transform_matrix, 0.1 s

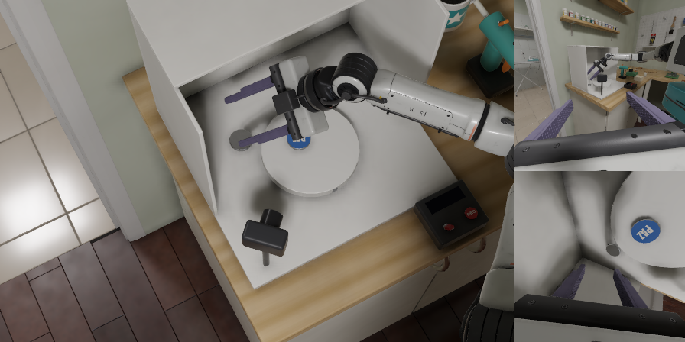R 522 -552 961, 70 15 -70, -55 74 -39, 68. L 443 74 1085, -3 -98 -18, -99 0 15, 128. Camera 267 66 2315, 14 -36 -92, -95 -30 -2
right matrix: -0.457 -0.548 0.701 0.522 -0.658 0.738 0.149 -0.552 -0.599 -0.393 -0.698 0.961; gripper: 0.068
left matrix: 0.148 -0.989 -0.031 0.443 -0.185 0.003 -0.983 0.074 0.972 0.151 -0.182 1.085; gripper: 0.128

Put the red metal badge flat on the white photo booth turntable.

right matrix: -0.619 -0.354 0.701 0.523 -0.359 0.921 0.149 -0.552 -0.699 -0.159 -0.697 0.951
